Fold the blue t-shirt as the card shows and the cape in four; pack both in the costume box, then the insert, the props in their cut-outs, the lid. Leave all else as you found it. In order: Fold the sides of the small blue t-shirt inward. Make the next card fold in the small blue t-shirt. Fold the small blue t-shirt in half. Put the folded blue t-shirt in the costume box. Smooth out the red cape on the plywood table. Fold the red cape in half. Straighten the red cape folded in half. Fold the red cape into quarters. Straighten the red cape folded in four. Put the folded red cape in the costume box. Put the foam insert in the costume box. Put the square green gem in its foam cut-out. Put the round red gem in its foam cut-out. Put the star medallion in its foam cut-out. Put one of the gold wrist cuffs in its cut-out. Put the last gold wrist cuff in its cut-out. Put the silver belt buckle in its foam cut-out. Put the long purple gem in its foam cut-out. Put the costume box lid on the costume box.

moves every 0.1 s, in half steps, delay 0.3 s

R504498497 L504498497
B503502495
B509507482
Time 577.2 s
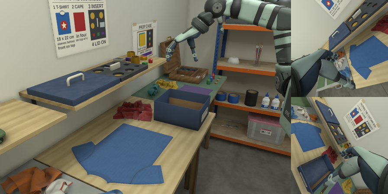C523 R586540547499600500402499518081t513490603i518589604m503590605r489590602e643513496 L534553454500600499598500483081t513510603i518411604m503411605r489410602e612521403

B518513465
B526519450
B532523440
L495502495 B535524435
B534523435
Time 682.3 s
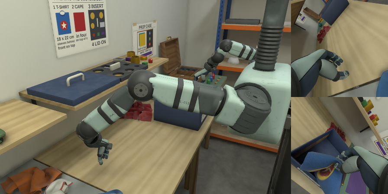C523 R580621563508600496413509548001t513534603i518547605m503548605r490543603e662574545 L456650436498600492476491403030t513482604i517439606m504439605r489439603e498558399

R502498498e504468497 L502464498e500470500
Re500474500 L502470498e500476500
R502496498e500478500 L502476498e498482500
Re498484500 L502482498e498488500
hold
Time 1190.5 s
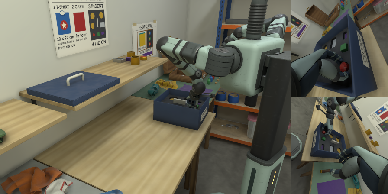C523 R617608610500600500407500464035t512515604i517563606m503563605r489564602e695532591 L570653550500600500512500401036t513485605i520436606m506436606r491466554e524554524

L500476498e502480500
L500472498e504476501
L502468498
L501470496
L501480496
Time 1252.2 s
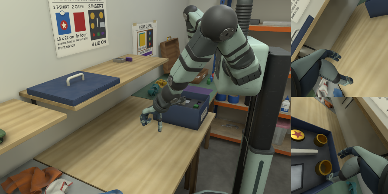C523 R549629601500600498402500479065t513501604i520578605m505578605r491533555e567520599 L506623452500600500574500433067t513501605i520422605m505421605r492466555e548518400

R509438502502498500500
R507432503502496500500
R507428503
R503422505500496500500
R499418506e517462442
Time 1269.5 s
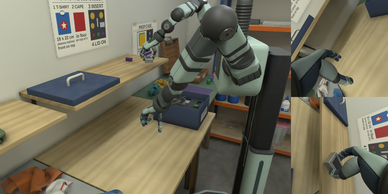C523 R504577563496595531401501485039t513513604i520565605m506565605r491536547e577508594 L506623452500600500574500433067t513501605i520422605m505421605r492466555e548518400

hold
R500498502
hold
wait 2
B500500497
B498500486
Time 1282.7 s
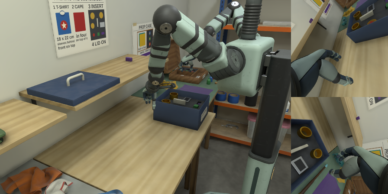C523 R566601599509596525406500534039t512514604i520565605m505565605r491534556e638516602 L506623505500600500533500405067t513501605i520422605m505421605r492466555e518518440

R514434558496486501500
R514440558498488500500
R513450553498488500500
R509460543498490500500
R506474527
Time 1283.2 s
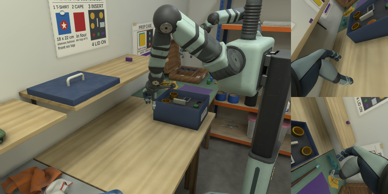C523 R568582614504598521402500520040t512513604i520565605m505565605r491534556e657521604 L506623505500600500533500405067t513501605i520422605m505421605r492466555e518518440

R505484515500498500500
R503492505
hold
hold
hold
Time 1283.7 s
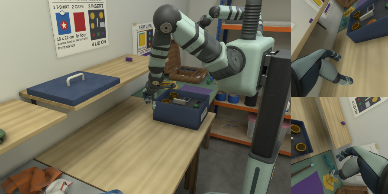C523 R570575623503598520401500514040t512513604i520565605m505565605r491534556e660522603 L506623505500600500533500405067t513501605i520422605m505421605r492466555e518518440

hold
B501500504
B502500515
B504500531
B506499546
B507499557
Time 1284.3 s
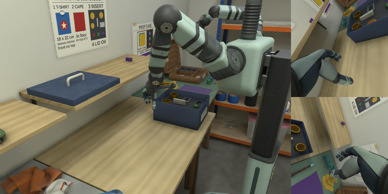C523 R567575622503598520401500512040t512513604i520565605m505565605r491534556e657522604 L506623503499600500534500406067t513501605i520422605m505421605r492466555e518518438

B508499565
B509500569
B509500568
B508499563
B507499555
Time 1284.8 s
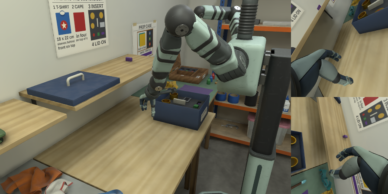C523 R540575612499598520400500493040t512513604i520565605m505565605r491534556e636522611 L503623483500600500552500414067t513501605i520422605m505421605r492466555e526518424

B506500543
B504500527
B501500511
hold
hold
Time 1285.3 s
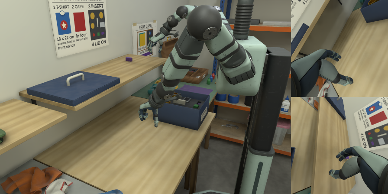C523 R514575595495598520404500473040t512513604i520565605m505565605r491534556e606522613 L503623461500600500568500427067t513501605i520422605m505421605r492466555e540518407

hold
hold
hold
hold
hold
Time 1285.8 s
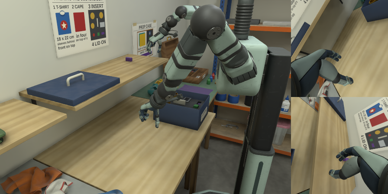C523 R513575594494598520404500472040t512513604i520565605m505565605r491534556e603522613 L504623460499600500569500427067t513501605i520422605m505421605r492466555e541518406

hold
R496500503500496500500
R487500505500492500500t500501500m500499500
R473502509500486500500
R462502514500478500500
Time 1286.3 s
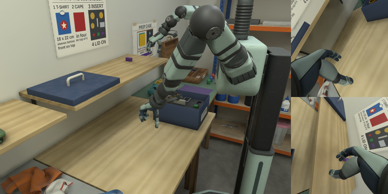C523 R513575594494598520404500471040t512513604i520565605m505565605r491534556e603522613 L504623460500600500569500427067t513501605i520422605m505421605r492466555e541518406

R453504520500472500500
R447504521500468502500
R443504522500468502500
R443504522500468502500
R443504522500466500500
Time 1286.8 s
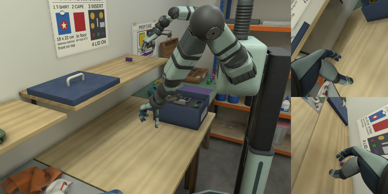C523 R501576599490598518413500451039t513514604i520565605m505564605r491534556e594522611 L504623460500600500569500427067t513501605i520422605m505421605r492466555e541518406

R443502522500466500500
R443504522500468502500
R444504524500470502500
R449504522500472502500
R458502517500476500500
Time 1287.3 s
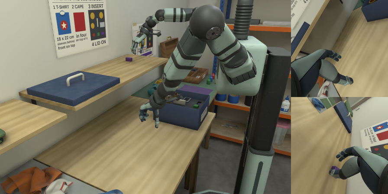C523 R484577605485598514432500426039t513514604i520565605m505564605r491534556e575524604 L504623460500600500569500427067t513501605i520422605m505421605r492466555e541518406

R472500512500482500500
R485500505500488502500
hold
hold
hold
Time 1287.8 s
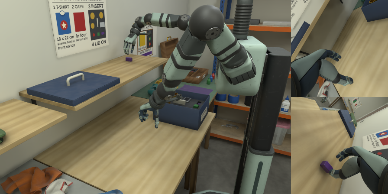C523 R474578609483598511448500415039t513514604i520565605m505564605r491534556e559532595 L504623460500600500569500427067t513501605i520422605m505421605r492466555e541518405

R504498499
hold
hold
R504500499
R504502501
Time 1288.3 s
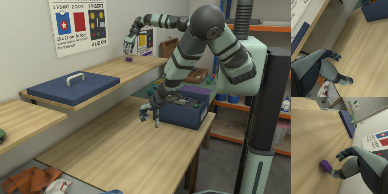C523 R473578609482598511449500414039t513514604i520565605m505564605r491534556e557534594 L504623460500600500569500427067t513501605i520422605m505421605r492466555e542518405

R507504503
R505506503500498500500
R505508505
R505510503
R505510503500498500500
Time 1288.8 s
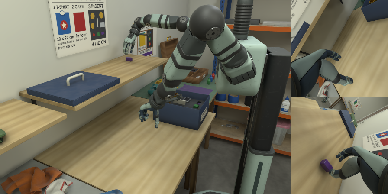C523 R473579610482598511449500414039t513514604i520565605m505564605r491534556e557535594 L504623460500600500569500427067t513501605i520422605m505421605r492466555e542518405

R504510501
R504510499
R505510497
R505510497
R504510499
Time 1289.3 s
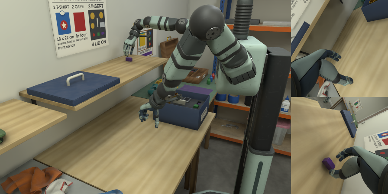C523 R473582611482598510451500413039t513514604i520565605m505564605r491534556e556537595 L504623460500600500569500427067t513501605i520422605m505421605r492466555e542518405

R504512499
R504510499
R505510497
R505510497
R504508499
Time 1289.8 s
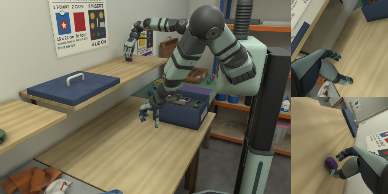C523 R473585611482598510451500413039t513514604i520565605m505564605r491534556e556538596 L504623460500600500569500427067t513501605i520422605m505421605r492466555e542518405

R504508499
R504506499
R505504497
hold
R504498499
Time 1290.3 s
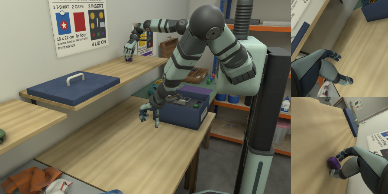C523 R473588611482598510451500413039t513514604i520565605m505564605r491534556e557539596 L504623460500600500569500427067t513501605i520422605m505421605r492466555e542518405

hold
hold
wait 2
R505498497
hold
R505498497
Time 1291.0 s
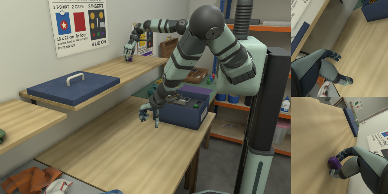C523 R473588611482598510451500413039t513514604i520565605m505564605r491534556e557539596 L504623460500600500569500427067t513501605i520422605m505421605r492466555e542518405

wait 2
Rt500501500i500499500m500499500
Rt500505500i500495500m500495500
hold
Rt500505500i500495500m500495500
Rt500504500i500495500m501495500
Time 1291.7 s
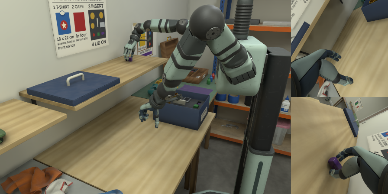C523 R474588611482598510451500413038t513514604i520565605m505564605r491534556e557538597 L504623460500600500569500427067t513501605i520422605m505421605r492466555e542518405

Rt500504500i500495500m501495500
Rt500504500i500495500m500495500
Rt500504500i500495500m500495500
Rt500504500i500495500m500495500
Rt500499500i500495500m500495500
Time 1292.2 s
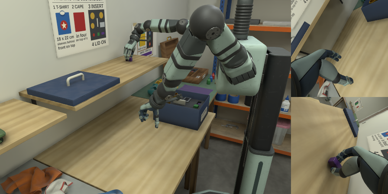C523 R474588611482598510451500413022t513521605i520556605m506556605r491534556e557538597 L504623460500600500569500427067t513501605i520422605m505421605r492466555e542518405

Rt500503499i500499499m500499499
Rt501509498i500498499m500498499r500500498
Rt501515496i499497498m499497498
Rt501514496i499495498m499495497r500500497
Ri499493498m499493497
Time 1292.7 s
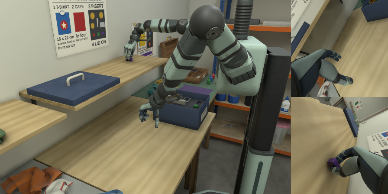C523 R474588611482598510451500413018t513522605i520552605m506552605r491534556e557538597 L504623460500600500569500427067t513501605i520422605m505421605r492466555e542518405

Rr500500498
Rr500500498
Rr500500498
hold
Rm500494498r500500498
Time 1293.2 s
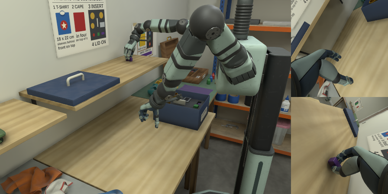C523 R474588611482598510451500413016t513524604i520552605m505552605r491534551e557538597 L504623460500600500569500427067t513501605i520422605m505421605r492466555e542518405

R504494499
R506488499
R505478497r500501498
R507470496
R509468494500502500500
R511472494500506500500
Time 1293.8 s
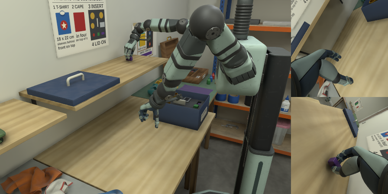C523 R474586611482598510451500413016t513524604i520552605m505552605r491534549e558537596 L504623460500600500569500427067t513501605i520422605m505421605r492466555e542518405

R513482491500512500500r500501499
R516490487500520500500
R519492482500522500500
R520492476500522500500e532480518
R522494469500524500500e533486520
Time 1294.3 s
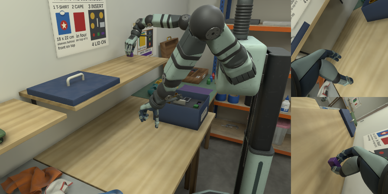C523 R476580609483598512443500418016t513524604i520552605m505552605r491536547e563530598 L504623460500600500569500427067t513501605i520422605m505421605r492466555e542518405

R523496465500524500500
R527496460500524500500
R529496453500522500500
R532496449500522500500
R534496444500524500500
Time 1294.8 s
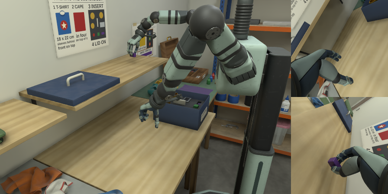C523 R481579600486598515426500433016t513524604i520552605m505552605r491536547e574525604 L504623460500600500569500427067t513501605i520422605m505421605r492466555e541518405

R534496438500524500500
R536496434500522500500
R539498429500522498500
R542498426500522498500
R541500429500522500500
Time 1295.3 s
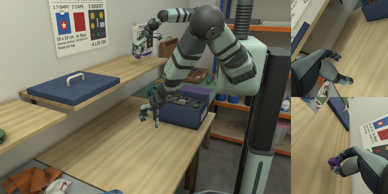C523 R490579585490598518413500450016t513524604i520552605m505552605r491536547e582521606 L504623460500600500569500427067t513501605i520422605m505421605r492466555e541518405

R537498433500520500500
R531500443500516498500
R525498454500512500500
R518500470500508500500
R513500481
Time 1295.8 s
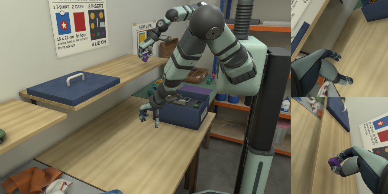C523 R500579566494598520405501468016t513524604i520552605m505552605r491536547e582515601 L504623460500600500569500427067t513501605i520422605m505421605r492466555e541518406

R508498490
hold
hold
hold
R502500502500502500500
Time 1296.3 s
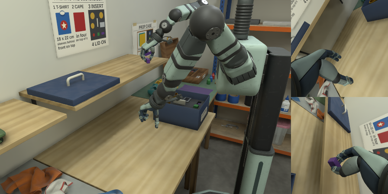C523 R502579561495598520404501471016t513524604i520552605m505552605r491536547e581513598 L504623460500600500569500427067t513501605i520422605m505421605r492466555e541518406

hold
B499500494
B498500483
R504498501 B496500470
B494500458
B492500447
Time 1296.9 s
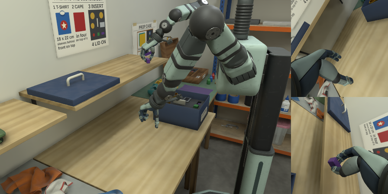C523 R503579563495598520404501473016t513524604i520552605m505552605r491536547e584512599 L503623461500600500568500426067t513501605i520422605m505421605r492466555e540518407

B491500439
B491501432
B490501428
B490500425
B490500425
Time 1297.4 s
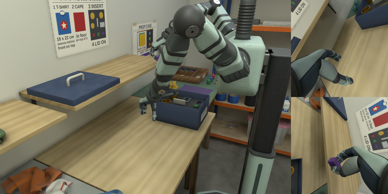C523 R522579582499598521400501492016t513524604i520552605m505552605r491536547e610512602 L503623482500600500553500415067t513501605i520422605m505421605r492466555e527518423

B490501428
Rt500512497m500493497 B490501433
B492500440
B493500450
B494500460
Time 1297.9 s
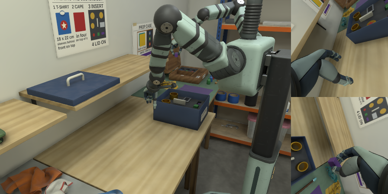C523 R555579602505598520402501520016t513524604i520552605m505552605r491536547e644512597 L509623512500600500527500404067t513501605i520422605m505421605r492466555e516518448

B496500472
B498500485
hold
hold
hold
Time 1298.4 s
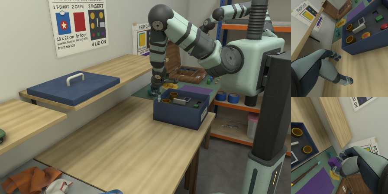C523 R575579609508598519406501534016t512524604i520552605m505552605r491536547e660513592 L516623526499600500512500401067t513501605i520422605m505421605r492466555e514518460

hold
hold
hold
R503502495
R504508491
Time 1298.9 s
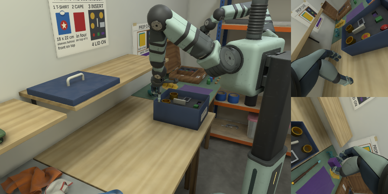C523 R575579609508598519406501535016t512524604i520552605m505552605r491536547e660512592 L516623527500600500512500401067t513501605i520422605m505421605r492466555e513518461

R505518483500502500500
R507528476
R510538469500504500500
R511546465
R510554461500504500500
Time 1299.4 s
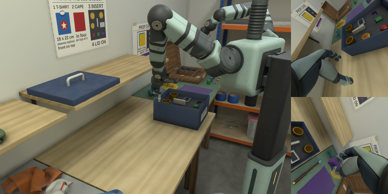C523 R576582607508598519407501536016t512524604i520552605m505552605r491536547e660513592 L516623527500600500512500401067t513501605i520422605m505421605r492466555e513518461

R512560459500506502500
R514562460t502513496
R515562462500504500500
R514564467500506500500e451522512
R514564469500506500500
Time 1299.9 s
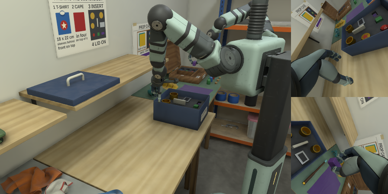C523 R578596597508598519408500539016t512524604i520552605m505552605r491536547e653514593 L516623527500600500512500401067t513501605i520422605m505421605r492466555e513518461

R514566471498504500500
R515566473500504500500
R515566474500504500500
R516568476500504500500
R516570478500504502500
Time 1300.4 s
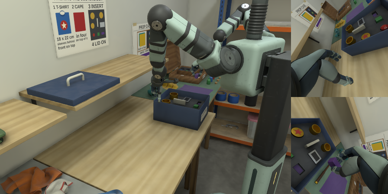C523 R582614589509598518410500544015t513524604i520552605m505552605r491536547e638521595 L516623527500600500512500401067t513501605i520422605m505421605r492466555e513518461

R516570480500504502500e446558507
R514564487500504500500e459560508
R511558492
R509550494
R507538496
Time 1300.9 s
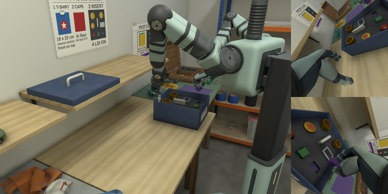C523 R585633583510598518412500547015t513524604i520552605m505552605r491536547e623534597 L516623527500600500512500401067t513501605i520422605m505421605r492466555e513518461

R505524497
R504514497
R504506497
R504502499
hold
